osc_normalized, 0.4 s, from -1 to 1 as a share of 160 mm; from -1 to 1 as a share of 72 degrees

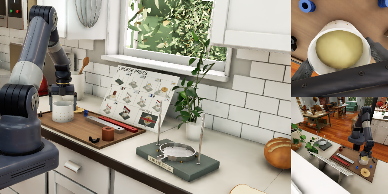R 465 286 66, 1 0 -100, 75 -66 0, 104. Base. Camera -509 -985 539, 77 59 -24, 62 -78 7

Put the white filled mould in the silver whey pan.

[0.000, -0.021, 0.130, -0.002, 0.004, -0.013, -0.71, 0.000, 0.000, 0.000]
